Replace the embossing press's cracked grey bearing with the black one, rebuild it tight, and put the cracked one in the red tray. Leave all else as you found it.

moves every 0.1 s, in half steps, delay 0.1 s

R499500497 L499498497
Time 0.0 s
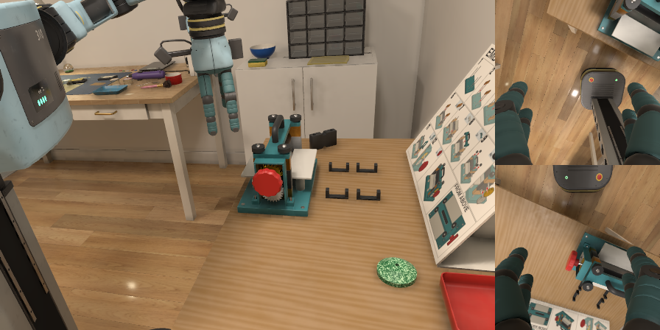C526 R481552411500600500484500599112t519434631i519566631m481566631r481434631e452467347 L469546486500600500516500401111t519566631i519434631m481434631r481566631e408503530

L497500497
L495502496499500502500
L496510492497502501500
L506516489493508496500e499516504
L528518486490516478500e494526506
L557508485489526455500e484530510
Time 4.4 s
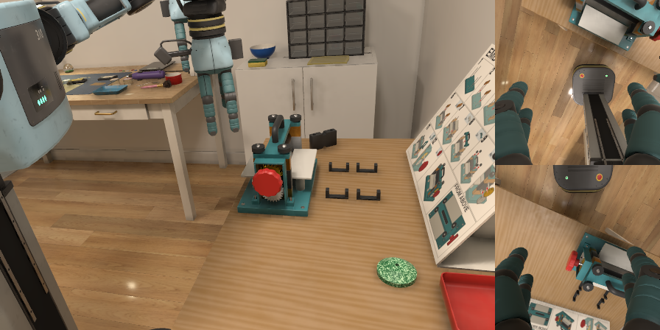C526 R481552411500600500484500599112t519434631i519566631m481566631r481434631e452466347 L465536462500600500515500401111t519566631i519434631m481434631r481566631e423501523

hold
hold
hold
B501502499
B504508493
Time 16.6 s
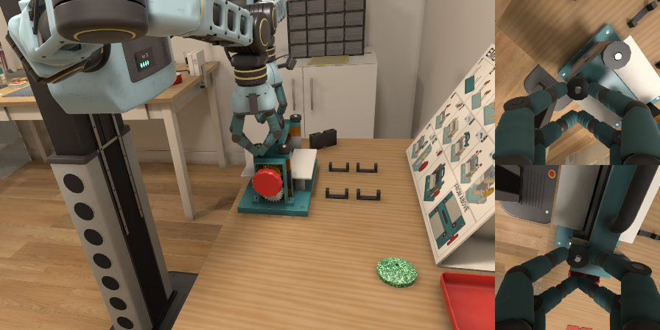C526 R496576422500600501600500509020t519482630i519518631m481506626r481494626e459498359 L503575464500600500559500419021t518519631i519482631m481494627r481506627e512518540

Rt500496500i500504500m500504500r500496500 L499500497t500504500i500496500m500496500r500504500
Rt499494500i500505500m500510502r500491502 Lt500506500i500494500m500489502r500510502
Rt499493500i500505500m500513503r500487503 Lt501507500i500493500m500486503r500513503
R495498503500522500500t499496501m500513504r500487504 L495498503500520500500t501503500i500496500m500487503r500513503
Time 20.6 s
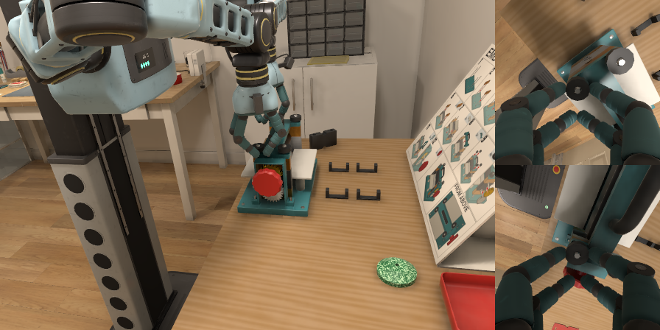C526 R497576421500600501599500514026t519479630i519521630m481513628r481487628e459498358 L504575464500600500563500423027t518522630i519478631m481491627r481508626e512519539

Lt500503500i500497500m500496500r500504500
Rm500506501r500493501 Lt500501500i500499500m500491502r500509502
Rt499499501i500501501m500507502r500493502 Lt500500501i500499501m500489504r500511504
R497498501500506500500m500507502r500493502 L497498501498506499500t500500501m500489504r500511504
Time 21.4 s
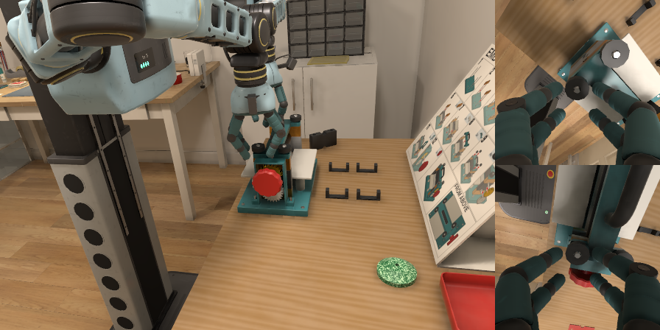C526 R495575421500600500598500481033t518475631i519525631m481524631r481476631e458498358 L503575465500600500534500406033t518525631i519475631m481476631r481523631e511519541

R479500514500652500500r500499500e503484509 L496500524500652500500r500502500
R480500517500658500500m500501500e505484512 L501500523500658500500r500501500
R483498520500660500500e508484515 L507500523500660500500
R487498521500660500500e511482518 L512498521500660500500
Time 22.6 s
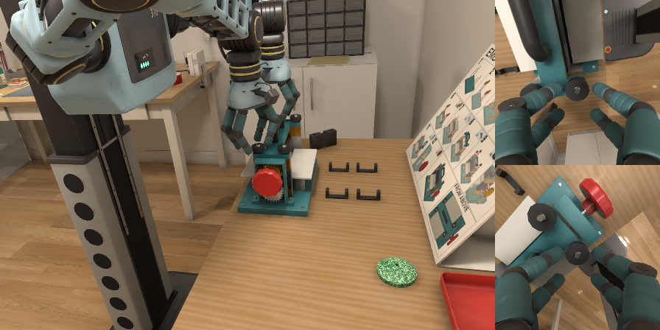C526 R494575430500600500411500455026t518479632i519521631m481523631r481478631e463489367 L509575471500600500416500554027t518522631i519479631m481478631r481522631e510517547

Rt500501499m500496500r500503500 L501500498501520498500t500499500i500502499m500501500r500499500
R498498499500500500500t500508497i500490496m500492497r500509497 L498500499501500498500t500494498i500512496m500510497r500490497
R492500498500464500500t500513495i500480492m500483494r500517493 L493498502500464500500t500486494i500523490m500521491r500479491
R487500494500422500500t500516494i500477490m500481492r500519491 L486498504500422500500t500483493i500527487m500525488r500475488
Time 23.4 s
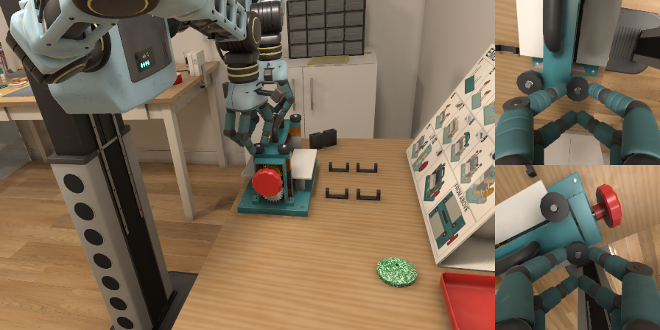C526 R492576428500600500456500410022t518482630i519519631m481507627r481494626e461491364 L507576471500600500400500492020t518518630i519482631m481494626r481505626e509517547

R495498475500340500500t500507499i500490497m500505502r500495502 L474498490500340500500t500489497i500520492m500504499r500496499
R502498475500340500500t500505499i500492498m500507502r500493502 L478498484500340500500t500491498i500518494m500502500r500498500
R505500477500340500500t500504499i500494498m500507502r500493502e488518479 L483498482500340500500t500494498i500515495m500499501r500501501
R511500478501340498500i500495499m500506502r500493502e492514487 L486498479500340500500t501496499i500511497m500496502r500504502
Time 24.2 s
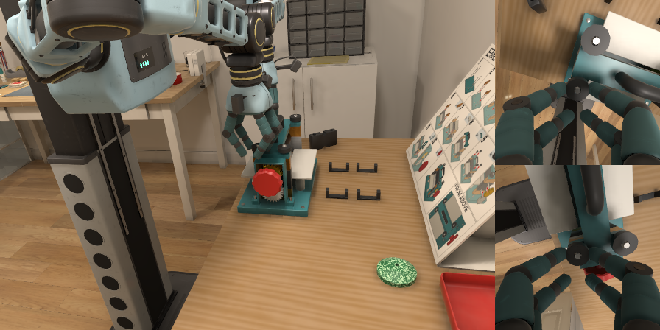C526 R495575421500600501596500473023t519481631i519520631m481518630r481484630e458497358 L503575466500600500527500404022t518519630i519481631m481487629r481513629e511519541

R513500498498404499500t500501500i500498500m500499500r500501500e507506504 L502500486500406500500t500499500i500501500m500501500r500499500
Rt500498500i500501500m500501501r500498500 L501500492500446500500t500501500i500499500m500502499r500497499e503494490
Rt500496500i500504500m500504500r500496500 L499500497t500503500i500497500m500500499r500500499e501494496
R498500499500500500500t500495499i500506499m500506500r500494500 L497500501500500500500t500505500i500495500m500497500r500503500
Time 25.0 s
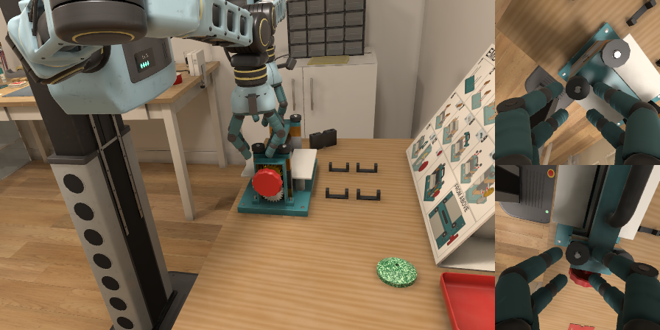C526 R495575421500600500598500481034t519475631i519525631m481523630r481478630e458498358 L503575465500600500534500406034t518526631i519475631m481479630r481522630e511518541

R479498514500654500500e500482506 L499500523500652500500
R480498517500658500500e503482509 L503500524500658500500m500498500r500502500
R483498520500658500500e508484513 L509500524500660500500
R486500523500660500500e513484519 L512498521500660500500
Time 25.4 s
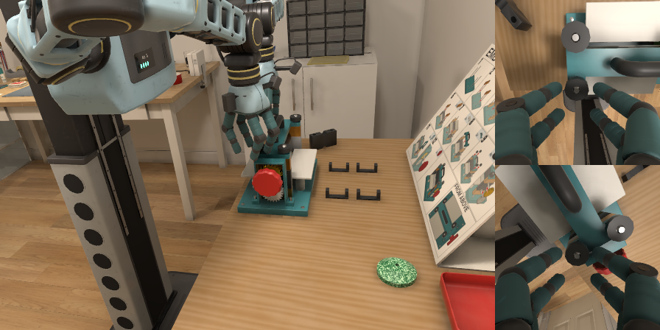C526 R492575423500600500550500413034t519475631i519525631m481524631r481476631e459495360 L503575469500600500452500412034t518525631i519474631m481476631r481525631e510518545

R492500525500660500500e516484522 L515498518500660500500
R498500525500660500500e517482524 L519498512500660500500
R505498523500660500500e517482526 L521500507500660500500
R510498522500658500500e517482526 L522500503500658500500
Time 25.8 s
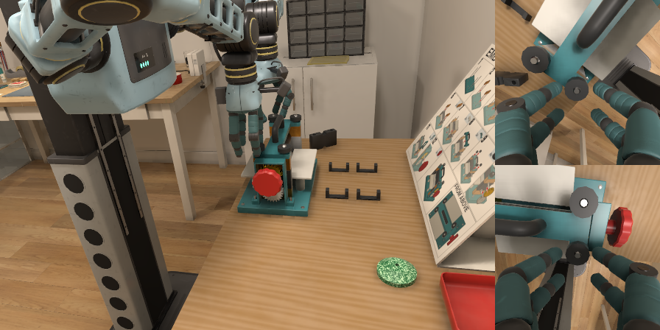C526 R492575427500600500465500406034t519475631i519525631m481524631r481476631e461492363 L506575471500600500402500481034t518525631i519474631m481475631r481525631e509517547

R513498519502650501500e515484526 L520500498500650500500
R512500514500634500500t500505500i500495500m500495500r500504500e514486523 L516498495501634498500t500495500i500506500m500504500r500495500
R508500509500594500500e508490515 L512498495501594498500
R503500503500552500500t500505500i500495500e505494510
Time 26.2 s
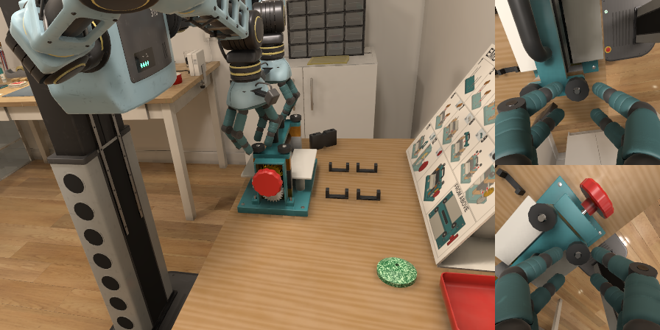C526 R494575430500600500410500455027t519478631i519522631m481522631r481478631e463489367 L509575471500600500416500554028t518522631i519478631m481478631r481522631e510517547

R502498501t500501500i500499500m500499500r500500501 L501498498500520500500t500497500i500504499m500504500r500496500
R498498499500500500500t500510496i500484494m500485494r500515495 L498498499500500500500t500493498i500512496m500510497r500490497
R492498498500462500500t500519492i500471486m500472487r500528487 L493500502500464500500t500486494i500523490m500521492r500479491
R487498494500422500500t500522490i500467482m500469483r500532483 L486500506500422500500t500488495i500520492m500516493r500484493
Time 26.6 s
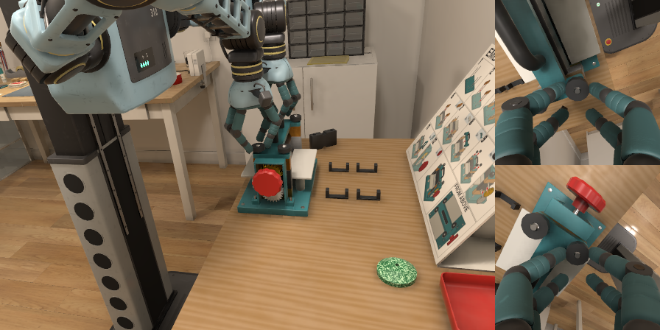C526 R494575430500600500409500459021t519482630i519518630m481509627r481490628e463489367 L510575470500600500418500557022t518519630i519481631m481487628r481513629e510517547

R485498489500382500500t500518493i500471486m500482491r500518491 L481498507500382500500t500488496i500519493m500510496r500489496
R484498484501360498500t500516494i500475489m500491496r500510496 L475498505500358500500t500489497i500517494m500502500r500497500
R485498481501348498500t500513496i500479492m500494499r500506498e483518474 L475498500500348500500i500518494m500503500
R490498478501342498500t500511497i500482494m500497500r500503500e483516476 L474498496500342500500r500497499e502500494
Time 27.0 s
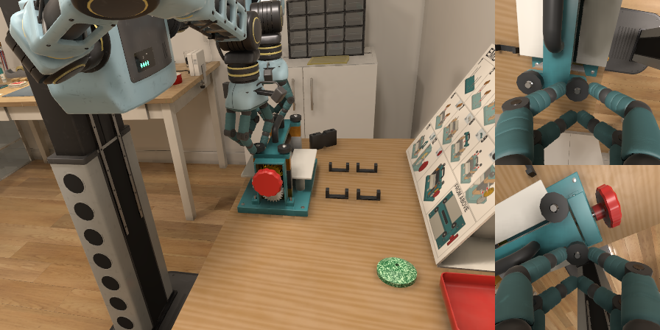C526 R492575428500600500456500410020t519482630i519518630m481505626r481494626e461492363 L507575471500600500400500491022t518519630i519481631m481493627r481506627e509518547

R495498475500340500500t500509498i500485495m500499500r500501500e484514478 L476498490500340500500t500490497i500517494m500502499r500498499e504498489
R502498475500340500500t500507498i500488496m500503501r500498501e486516479 L477498486500340500500t500492498i500514495m500499500r500501500
R505500477500340500500t500505499i500491497m500505502r500495501e489518482 L483500482500340500500t500495499i500511497m500496502r500504502
R511500480501340498500t500504499i500493498m500506502r500494502e490516484 L486500479500340500500t500496499i500509498m500494502r500506502
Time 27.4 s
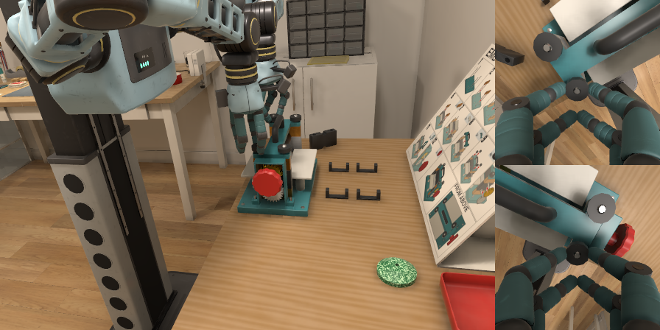C526 R492575424499600500541501409021t519481631i519519631m481508627r481491628e459494360 L503575469500600500443500418022t518519631i519480631m481492627r481507627e510517545

R516500484501340498500t500503499i500495498m500507502r500493502 L490500478500340500500t500497499i500507498m500493502r500507502
R519500487501340498500t500502499i500496499m500506502r500494502 L495500477500342500500t500498500i500506499m500494502r500506502
R520500492498350499500i500496499 L500500479500350500500i500505499m500495502r500505502
R518500495498366499500t500502500i500497500m500502501r500498501 L504500480498366499500m500499501r500501501
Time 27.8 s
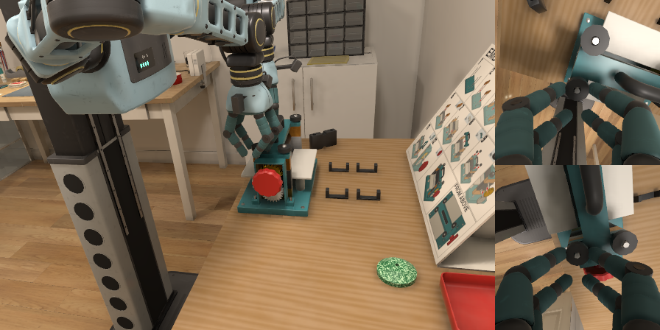C526 R495575421500600501596500473023t519480631i519519631m481514630r481485630e458497358 L503575466500600500526500404024t518520631i519480631m481485630r481514630e511518541

R511500499498406499500t500501500i500499500m500499500r500501500 L502500486498404499500t500499499i500502499m500501499r500499499
R506500500500446500500t500499500i500501500m500499499r500501499 Lt500501500i500499500
Rt500497500i500503500m500501499r500499499 L499500497500478500500t500503500i500497500m500499499r500501499
Rt500495500i500505500m500504500r500496500 Lt500504500i500495500m500496500r500504500
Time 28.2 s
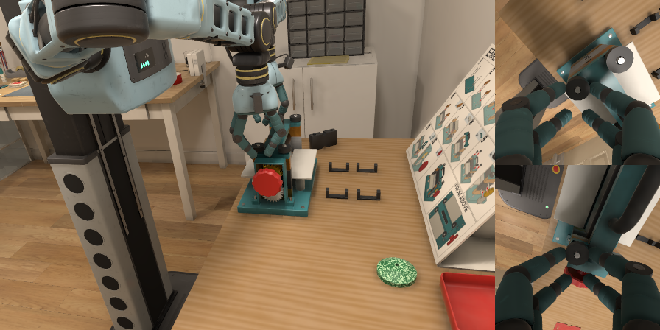C526 R497575421499600500599500514026t519479631i519521631m481514629r481485629e459499358 L503575464500600500563500422027t518522631i519479631m481486629r481513629e512519540

Rm500504500r500496500
R497498501t500498500m500506501r500494501 Lm500494501r500507501
Rm500506501r500494501e499492502 Lm500494501r500507501
Rm500506501 Lm500494502r500507502
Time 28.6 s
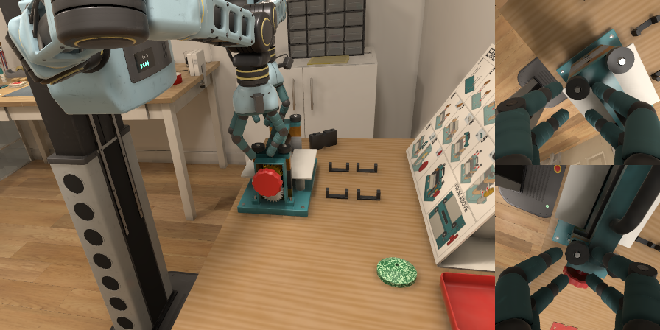C526 R497575421499600500599500514033t519475631i519525631m481520630r481479630e459499358 L504575464500600500564500423034t518525631i519475631m481480630r481520630e512519540

Rm500505501r500496501
Lm500497501r500503501
hold
R496500501500522500500 L497498503500522500500i500501500
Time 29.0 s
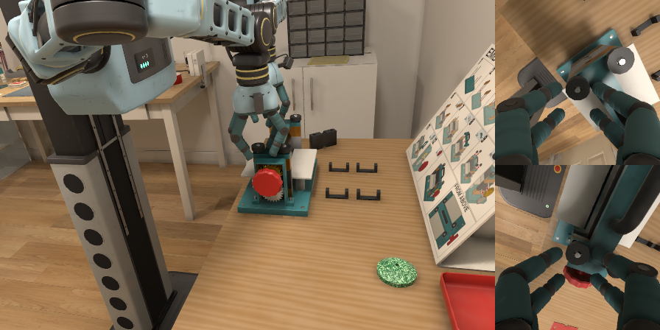C526 R497575421500600500599500514034t519475631i519525631m481524631r481476631e459498359 L504575464500600500564500423034t518525631i519474631m481476631r481524631e512519540

R489500501500558500500 L493498508500560500500r500501500
R482498503500600500500 L491498514500600500500e497492516
R477498505500630500500 L491500520500630500500e495492522
R477498512500648500500 L495500523500648500500e494490525
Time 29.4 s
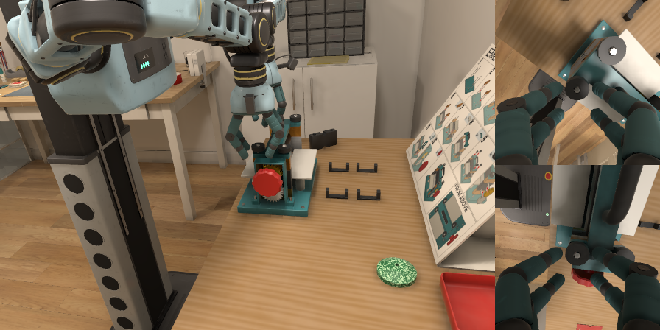C526 R495575421500600500596500472034t519475631i519525631m481524631r481476631e458497358 L503575466500600500525500403033t518525631i519475631m481475631r481525631e511518541

R479500514500656500500 L500500525500656500500
R483500520500660500500e506482513 L505498525500658500500
R487498521500660500500e511482518 L510498522500660500500
R490498524499660502500e514480521 L515498518500660500500
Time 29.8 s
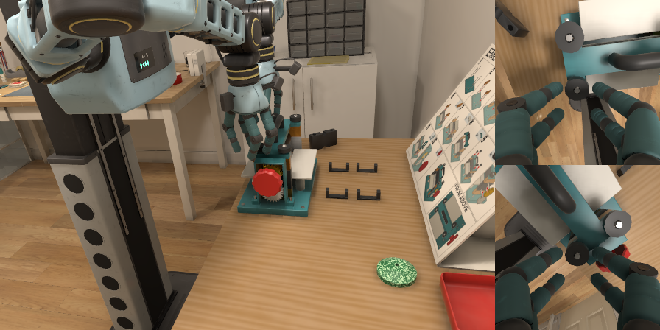C526 R492575424500600500540500409034t519475631i519525631m481524631r481476631e459495360 L503575469500600500443500418033t518525631i519475631m481475631r481525631e510517545

R496498524499660502500e517484524 L519500514500660500500
R501500523500660500500e517482526 L520500511500660500500
R505500523500660500500e517482526 L522500505500660500500
R510498520500654500500e515482526 L521498500500654500500
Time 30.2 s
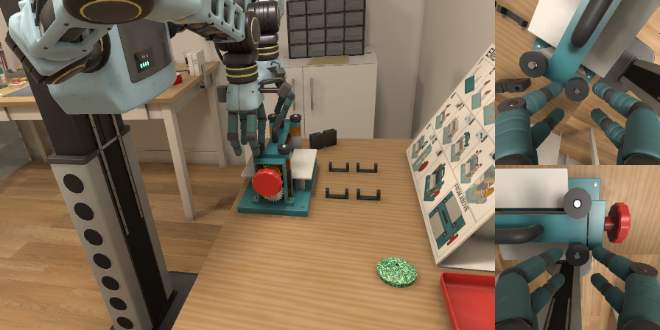C526 R492575428500600500455500411034t519475631i519525631m481524631r481476631e461492364 L507575471500600500400500492033t518525631i519475631m481475631r481525631e509517547

R513498517500646500500e515484526 L518498495498646499500
R511500512500616500500t500505500i500494500m500496500r500504500 L514498494498616499500t500495500i500506500m500505500r500495500
R506500506500572500500 L508498494500572500500
Rt500505500m500496500r500504500 L503498497501534498500t500495500m500505500r500495500
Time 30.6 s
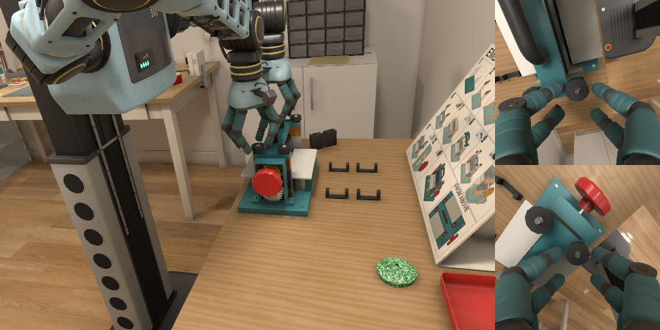C526 R494575430500600500409500459027t519479631i519522631m481522631r481478631e463489367 L510575471500600500418500557026t518521631i519479631m481478631r481522631e510517547

Rt500501500i500498499m500499500r500501500 Lt500497499i500506498m500505499r500495499
R494498498500482500500t500509496i500485494m500486495r500514495 L495500503501482498500t500491497i500516494m500514495r500486495
R489498494500442500500t500518493i500472487m500475489r500526489 L490500505500442500500t500485494i500524489m500522490r500478490
R486498491500402500500t500520491i500468484m500471486r500529486 L483500507500400500500t500486495i500523491m500519492r500482492
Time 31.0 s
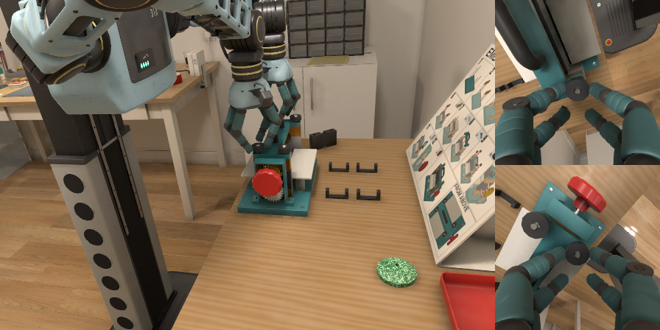C526 R494575430500600500411500455022t519481630i519519630m481511628r481489628e463490367 L509575471500600500415500553021t518518630i519481631m481490628r481510627e510517547

R483498486501370498500t500518492i500472486m500482491r500517491e488514479 L477498505500370500500i500521492m500511496r500490496
R485498482501352498500t500517494i500475489m500491496r500509496e486512479 L474498502500352500500t500490497i500518494m500503500r500497500
R488498477501344498500t500513496i500479492m500495499r500505499 L473498498500344500500t500492498i500515495m500500501r500500501
R493498477501340498500t500511497i500482494m500497500r500502500 L475498492500342500500t500494499i500512497m500497502r500503502e504498493
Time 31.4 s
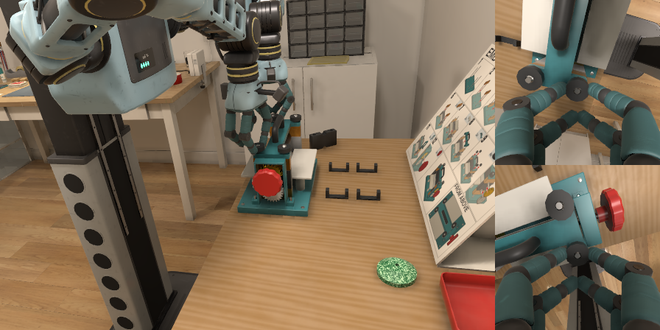C526 R492575427500600500466500406021t519482630i519519631m481506626r481494626e461492363 L506575471500600500402500480021t518518630i519481631m481494627r481507627e509518547

R497498476500340500500t500509497i500484494m500500501r500500501 L476500488500340500500t500496499i500509497m500495502r500505502
R504498476500340500500t500507498i500488496m500503501r500497501e488518479 L480500483500340500500t500497499i500507498m500494502r500506502
R509498478498340499500t500505499i500490498m500505502r500495502e491516482 L483500480500340500500t500498500i500506498m500493502r500506502
R514498481501340498500t500504499i500493498m500506502r500493502e494514487 L488500477500340500500t500499500i500505499r500505502
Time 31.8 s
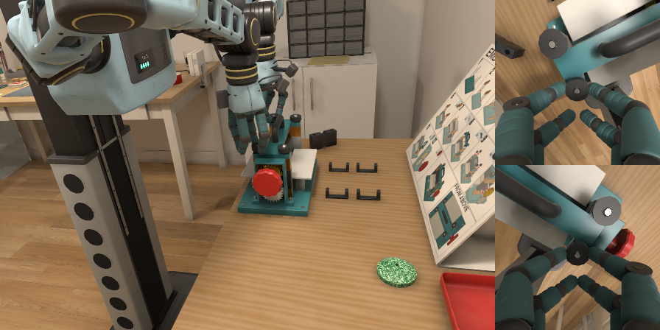C526 R492575423499600500551501414022t519481631i519519631m481509628r481492628e459495359 L503575469500600500453500412022t518518631i519480631m481488629r481512629e510517544

R518500485501340498500t500504499i500494498m500507502r500493502e497516491 L493500477498340499500i500505499m500495501r500504501
R518500489501346498500t500503500i500496499m500506502r500494502e501516496 L498500479498346499500i500504499r500504501
R519500493501354498500m500505501e504514499 L502500480500354500500t500499500m500497501
R515500499500384500500t500502499i500498499m500501500r500499500 L503500484500384500500i500502499m500499500r500501500
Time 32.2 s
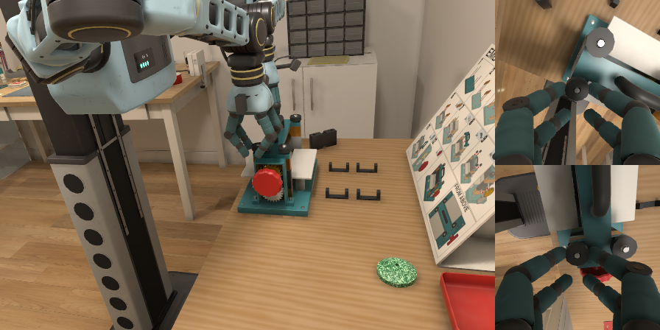C526 R495575421500600501598500482023t519480631i519519631m481515630r481485630e458497358 L503575465500600500536500407023t518519631i519480631m481484630r481517630e511518541

R508500501500426500500t500500499i500499500m500497499r500503499 L503500490500426500500t500499500i500499500m500502500r500498500
Rt500498499i500502500m500499499r500501499 Lt500502500i500497500m500500499r500500499
Rt500496500i500504500m500502500r500498500 Lt500504500i500495500m500497500r500503500
R496498501498518499500t500494501i500506500m500507501r500493501 L497498503500518500500t500506500i500494500m500493500r500507500
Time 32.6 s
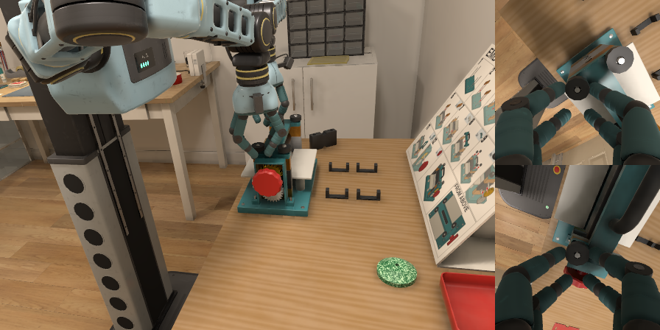C526 R497575421500600501599500514027t519479631i519521631m481515629r481486629e459498358 L504575464500600500563500423027t518521631i519478631m481484630r481517630e512518540

R489498501500558500500t500496500m500508501r500491501 L493498508500558500500i500496500m500492501r500507501
R482498503500600500500i500502500m500507501r500492501 L491498514500600500500t500502500i500499500r500506501
R479500506500632500500m500505501e496488501 L491498520500632500500m500496501
R478500510500648500500m500504501r500497501e500484506 L495498523500648500500
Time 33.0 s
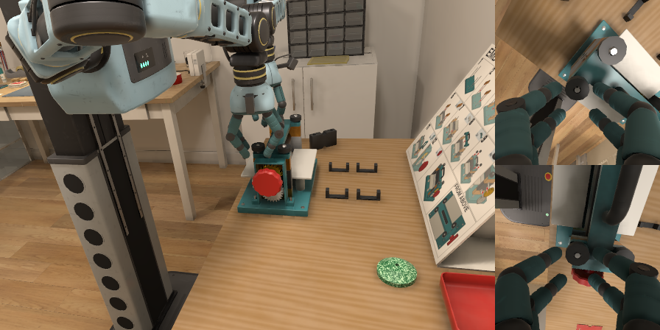C526 R495575421500600501596500471035t519475631i519525631m481522630r481477630e458498358 L503575466500600500525500403034t518525631i519474631m481477631r481524631e511518541

R479498514500656500500r500498501e501480509 L500500525500656500500
R481498519500658500500e506482513 L505500525500658500500
R484498522499660502500t499500500e512484516 L510500522500660500500
R490500524499660502500e516484522 L515498519500660500500
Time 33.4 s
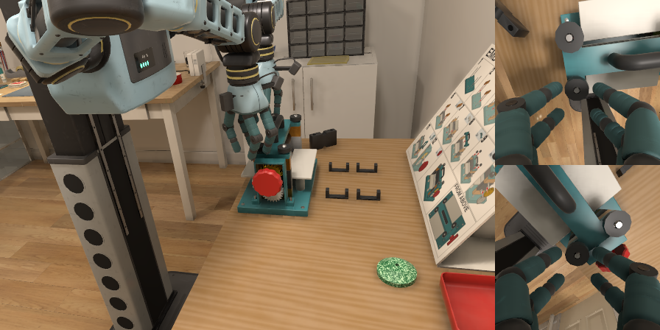C526 R492575424500600500541500409034t519475631i519525631m481525631r481475631e459495360 L503575469500600500443500418034t518525631i519475631m481476631r481524631e510517545

R496500524500660500500e516484522 L519498514500660500500
R503500524500660500500e517480526 L520500511500660500500
R505498523500660500500 L522500505500660500500
R510498520500656500500 L521500500500654500500
